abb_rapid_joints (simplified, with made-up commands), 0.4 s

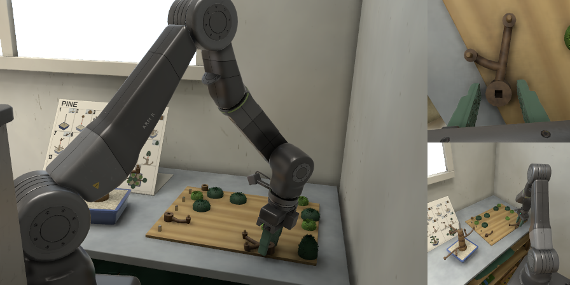R joints 51 52 84 15 49 62, 361 -399 29, 11 17 -98, 84 -54 0, 44. Torso joints 465. Base. Camera -518 -308 555, 95 5 -29, 6 -100 2
MoveAbsJ [50.6,51.6,83.7,14.6,49.2,62.1], v10, fine, tool0;
g_MoveTo 43.6;
Set_torso [464.8];
Set_base [0.0,0.0,0.0];

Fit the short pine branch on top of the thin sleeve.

MoveAbsJ [50.6,51.6,83.7,14.6,49.3,62.2], v10, fine, tool0;
g_MoveTo 27.5;
Set_base [-0.1,0.0,0.0];
